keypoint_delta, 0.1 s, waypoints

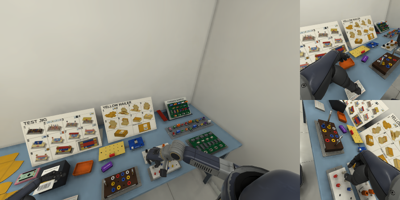R 18 644 308, 0 100 -1, -89 0 46, 10, tips 15 29 124, 16 64 125, 6 43 74, -10 41 66, -21 39 59. L -415 568 161, 53 83 19, 6 19 -98, 96, tips 15 12 123, 21 -106 124, 4 -106 125, -13 -107 122, -28 -104 102. Base. Camera 715, 0 53 85, 100 0 0

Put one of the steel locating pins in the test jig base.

R499515500498500502506500498t500500500i500500500m500500500r500500500l500500500 L501500500499500501498500500 B500500500
